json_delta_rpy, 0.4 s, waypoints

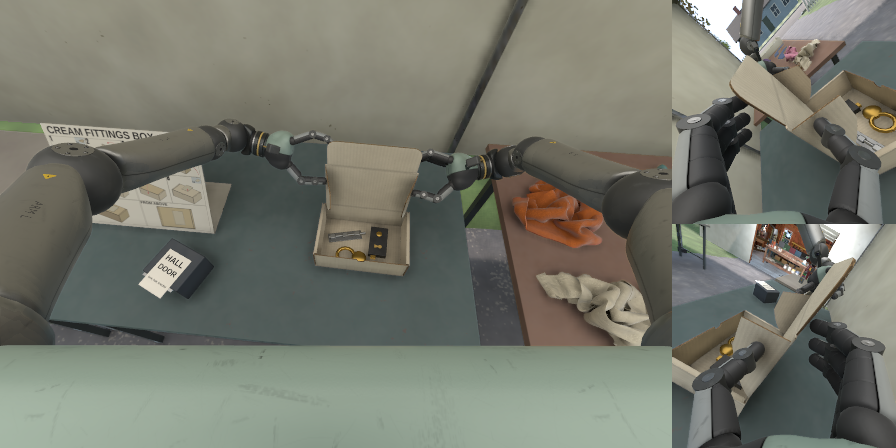R 589 -197 1018, -11 98 -17, 86 18 47, 51, tips 0 -32 143, 23 38 147, 0 37 146, -23 38 146. L 620 27 1048, -19 -96 -20, -65 27 -71, 75, tips 0 45 146, 23 -48 147, 0 -48 148, -23 -47 147. Base. Head 0 60. Camera 124 -1 1613, 50 0 -87, 0 -100 0

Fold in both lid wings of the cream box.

{"right": {"position": {"x": -8.4, "y": 4.5, "z": -3.3}, "rotation": {"roll": -4.4, "pitch": -6.4, "yaw": 3.1}, "grip": 0.45, "thumb": {"thumb_x": 0.0, "thumb_y": -8.0, "thumb_z": 2.0}, "index": {"index_x": 0.0, "index_y": -2.5, "index_z": 0.7}, "middle": {"middle_x": 0.0, "middle_y": -1.4, "middle_z": -0.3}, "ring": {"ring_x": 0.0, "ring_y": -2.5, "ring_z": 0.7}}, "left": {"position": {"x": -13.2, "y": -0.1, "z": 3.9}, "rotation": {"roll": 1.0, "pitch": -12.6, "yaw": 1.6}, "grip": 0.43, "thumb": {"thumb_x": 0.0, "thumb_y": -3.2, "thumb_z": -0.1}, "index": {"index_x": 0.0, "index_y": 5.0, "index_z": -1.0}, "middle": {"middle_x": 0.0, "middle_y": 4.0, "middle_z": -1.0}, "ring": {"ring_x": 0.0, "ring_y": 4.0, "ring_z": -1.0}}, "base": {"forward": 0.1, "left": 0.0, "turn_left": 0.0}}
